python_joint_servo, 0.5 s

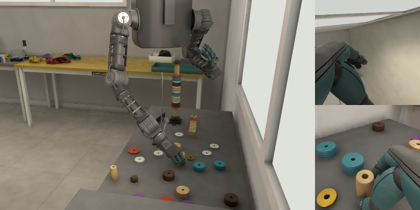R joints 17 14 -31 60 58 -29 -4, 550 -87 24, -7 52 -85, 99 14 0, 16, tips 15 25 124, 16 68 125, 6 44 74, -10 40 66. L joints -52 5 6 134 149 -71 -20, 207 154 492, -18 -76 63, -96 -2 -29, 96, tips 15 12 123, 21 -106 124, 4 -106 125, -13 -107 122. Torso joints 498. Base. Camera 1545 -536 695, -89 30 -34, 31 95 1
right.servo_j([0.294, 0.240, -0.539, 1.041, 1.016, -0.509, -0.062])
right.gripper.move(0.016)
right.move_thumb(0.015, 0.025, 0.124)
right.move_index(0.016, 0.068, 0.125)
right.move_middle(0.006, 0.044, 0.074)
right.move_ring(-0.010, 0.040, 0.066)
left.servo_j([-0.915, 0.089, 0.105, 2.335, 2.594, -1.245, -0.352])
left.gripper.move(0.096)
left.move_thumb(0.015, 0.012, 0.123)
left.move_index(0.021, -0.106, 0.124)
left.move_middle(0.004, -0.106, 0.125)
left.move_ring(-0.013, -0.107, 0.122)
torso.move(0.498)
base.move(0.000, 0.000, 0.000)

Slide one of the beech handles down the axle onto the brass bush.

right.gripper.move(0.000)
right.move_thumb(0.015, 0.036, 0.121)
right.move_index(0.016, 0.056, 0.122)
right.move_middle(0.006, 0.044, 0.070)
right.move_ring(-0.010, 0.040, 0.062)
base.move(0.000, 0.000, 0.001)
